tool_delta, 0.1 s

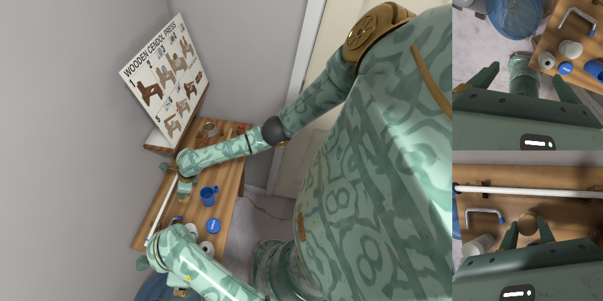R -211 739 388, -34 94 -2, -4 0 100, 38. L -127 642 105, 0 100 0, 7 0 100, 110. Base. Camera 1620, -4 78 62, 100 5 0

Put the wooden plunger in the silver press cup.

R498514469500500500463 L500500500 B500500500
